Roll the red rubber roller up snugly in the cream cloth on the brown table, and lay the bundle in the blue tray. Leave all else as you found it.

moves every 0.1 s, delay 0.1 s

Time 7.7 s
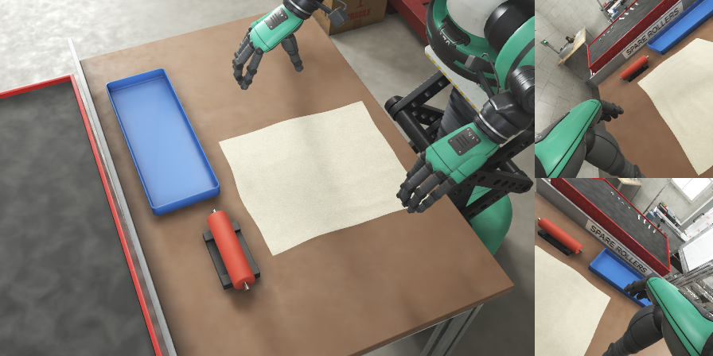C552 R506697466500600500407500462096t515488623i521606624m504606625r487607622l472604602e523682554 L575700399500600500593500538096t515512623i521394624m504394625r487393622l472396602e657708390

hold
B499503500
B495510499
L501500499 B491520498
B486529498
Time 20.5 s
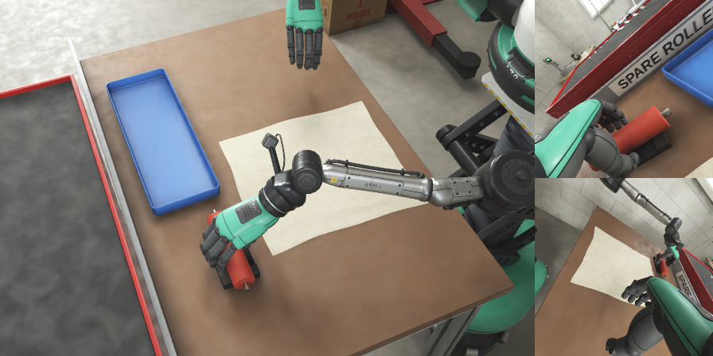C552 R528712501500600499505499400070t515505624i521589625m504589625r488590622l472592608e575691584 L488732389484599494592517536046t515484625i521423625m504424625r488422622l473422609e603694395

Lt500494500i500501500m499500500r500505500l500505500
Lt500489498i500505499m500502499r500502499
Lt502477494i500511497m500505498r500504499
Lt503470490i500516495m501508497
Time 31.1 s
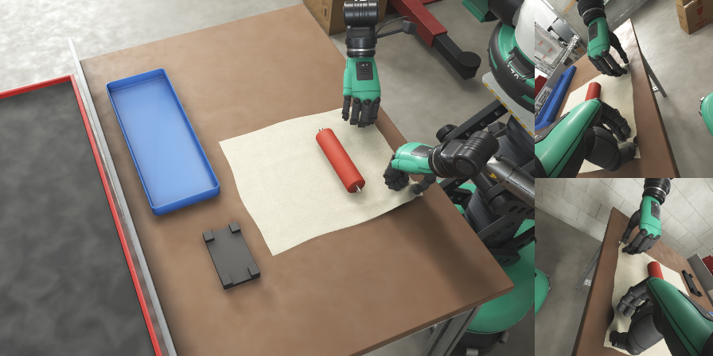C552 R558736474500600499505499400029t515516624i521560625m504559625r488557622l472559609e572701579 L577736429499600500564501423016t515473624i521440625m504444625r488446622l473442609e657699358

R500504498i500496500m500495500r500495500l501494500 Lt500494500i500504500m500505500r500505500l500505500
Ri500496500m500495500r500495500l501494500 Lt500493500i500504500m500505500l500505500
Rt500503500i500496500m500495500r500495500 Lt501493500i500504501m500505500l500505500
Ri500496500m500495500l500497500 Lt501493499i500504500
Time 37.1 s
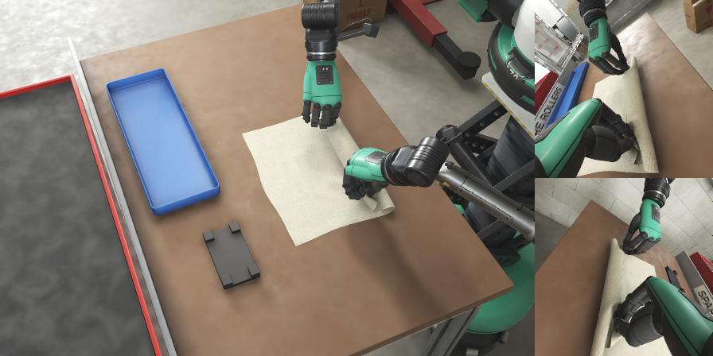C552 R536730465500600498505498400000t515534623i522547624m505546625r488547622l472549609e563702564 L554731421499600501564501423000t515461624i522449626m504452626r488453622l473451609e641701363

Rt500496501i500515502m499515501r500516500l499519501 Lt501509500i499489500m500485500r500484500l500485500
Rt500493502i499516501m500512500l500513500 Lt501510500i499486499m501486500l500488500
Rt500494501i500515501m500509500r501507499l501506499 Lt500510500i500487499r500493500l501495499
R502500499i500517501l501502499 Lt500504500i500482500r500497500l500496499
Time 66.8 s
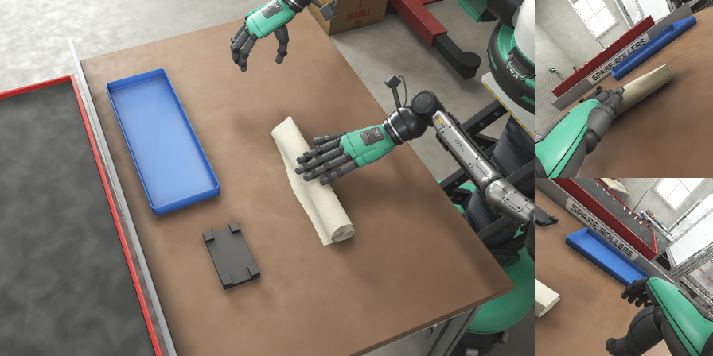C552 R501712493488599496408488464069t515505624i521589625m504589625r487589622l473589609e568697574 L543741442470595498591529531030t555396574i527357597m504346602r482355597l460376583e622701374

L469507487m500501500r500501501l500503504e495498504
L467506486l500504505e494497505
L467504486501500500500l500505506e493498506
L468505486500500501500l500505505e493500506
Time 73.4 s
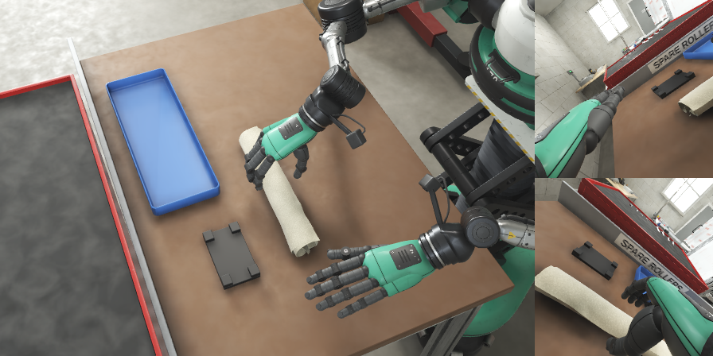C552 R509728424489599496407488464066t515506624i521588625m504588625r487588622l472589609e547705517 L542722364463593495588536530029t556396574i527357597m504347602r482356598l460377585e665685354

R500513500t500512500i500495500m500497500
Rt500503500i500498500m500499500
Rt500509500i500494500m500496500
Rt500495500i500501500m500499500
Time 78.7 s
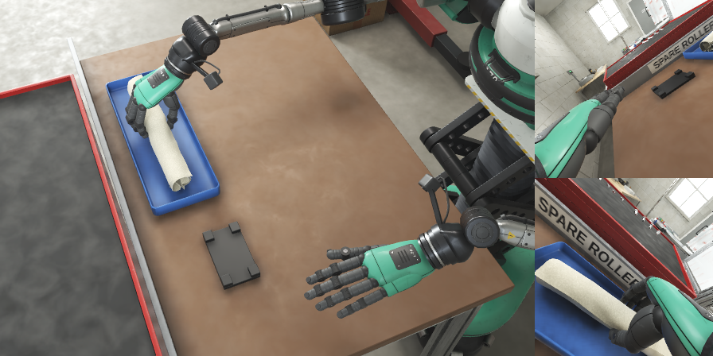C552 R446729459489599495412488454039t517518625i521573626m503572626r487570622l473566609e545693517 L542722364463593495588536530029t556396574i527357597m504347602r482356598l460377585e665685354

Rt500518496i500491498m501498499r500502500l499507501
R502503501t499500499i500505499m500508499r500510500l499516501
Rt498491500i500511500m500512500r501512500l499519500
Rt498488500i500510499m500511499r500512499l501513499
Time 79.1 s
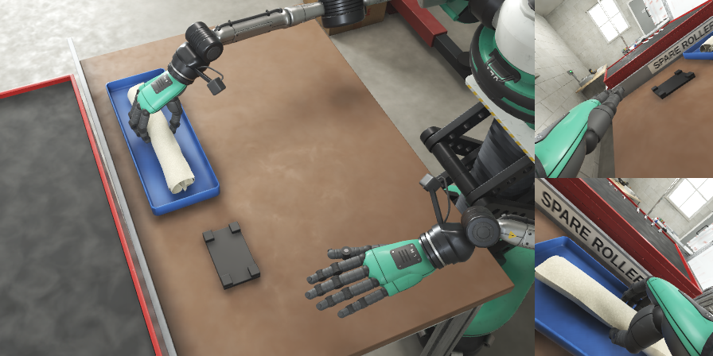C552 R447732460489599494412488454040t516519624i521575626m504575626r487574622l472574610e545695518 L542722364463593495588536530029t556396574i527357597m504347602r482356598l460377585e665685354

Rt499490500m500506500r500506499
Rt500497500i500502500
hold
hold
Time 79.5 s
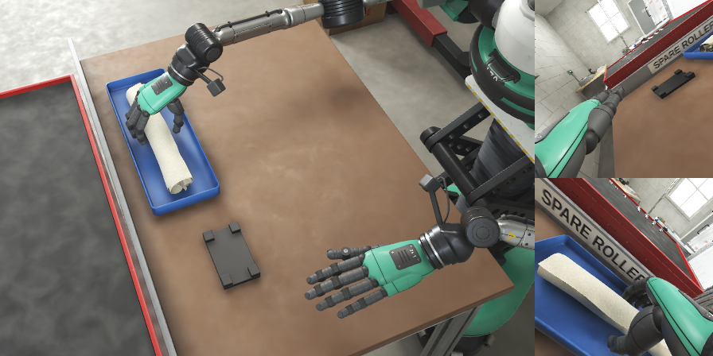C552 R447733460489599495412488454061t515509624i521585625m504585625r487585621l473586609e545695518 L542722364463593495588536530029t556396574i527357597m504347602r482356598l460377585e665685354

hold
R500486500
R500473500
R501462500
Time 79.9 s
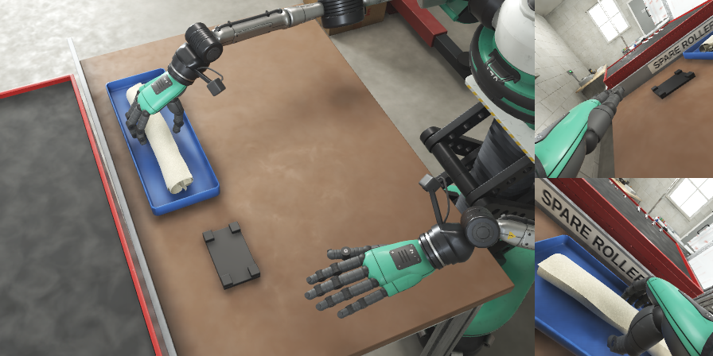C552 R447731460489599495412488454061t515509625i521585626m504585625r487585621l473586609e545695518 L542722364463593495588536530029t556396574i527357597m504347602r482356598l460377585e665685354

R504460502
R514460506e496491522
R525464512
R536471517
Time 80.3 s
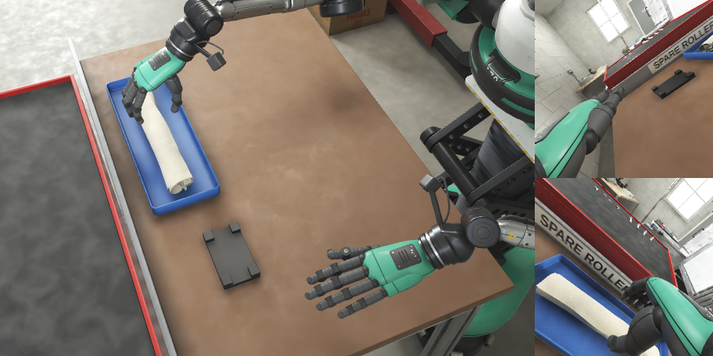C552 R449715460489599494412488454061t515509625i521585626m504585625r487585621l473587609e543689521 L542722363463593495588536530029t556396574i527357597m504347602r482356598l460377585e665685354

R540474519
R536481516500500499500
R527486512
R515493506
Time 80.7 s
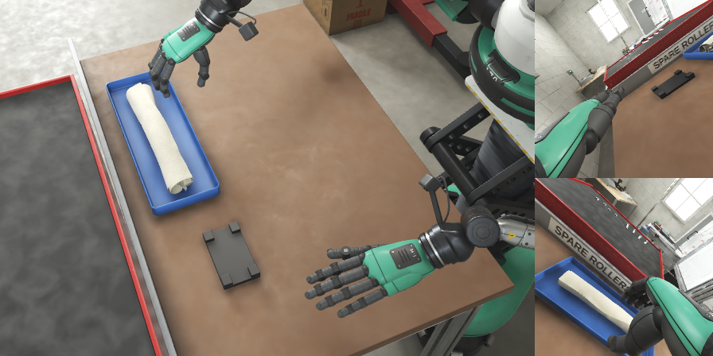C552 R464704467488599494412487455061t515509625i521585626m504585625r487585621l473587609e544692539 L542722364463593495588536530029t556396574i527357597m504347602r482356598l460377585e665685354

hold
hold
hold
hold
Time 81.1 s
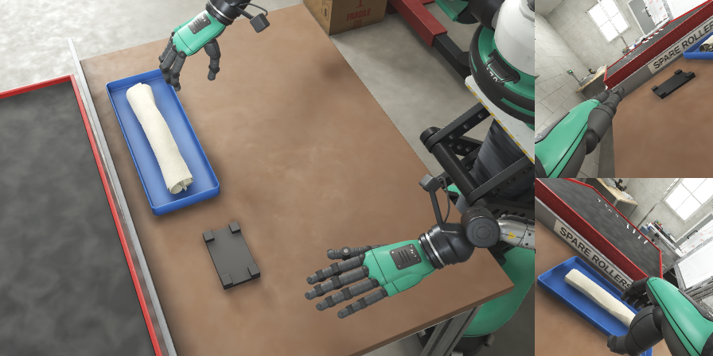C552 R468702468489599494412488454061t515509625i521585626m504585625r487585621l473587609e544692541 L542722364463593495588536530029t556396574i527357597m504347602r482356598l460377585e665685354

hold
hold
hold
hold
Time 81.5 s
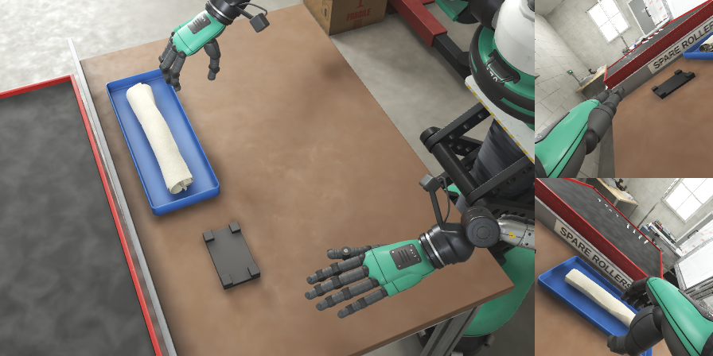C552 R468702468489599494412488454061t515509625i521585626m504585625r487585621l473587609e544692541 L542722364463593495588536530029t556396574i527357597m504347602r482356598l460377585e665685354

hold
hold
hold
hold
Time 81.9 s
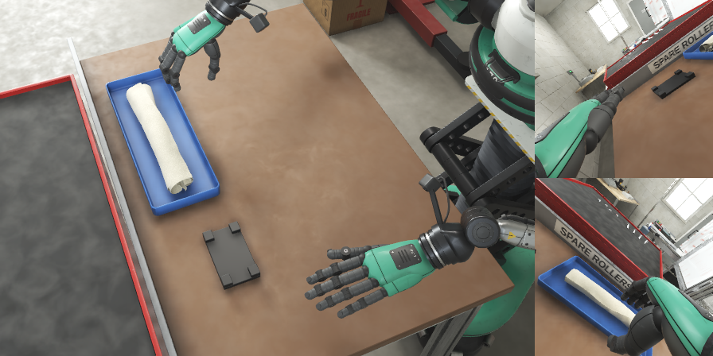C552 R468702468489599494412488454061t515509625i521585626m504585625r487585621l473587609e544692541 L542722364463593495588536530029t556396574i527357597m504347602r482356598l460377585e665685354

done
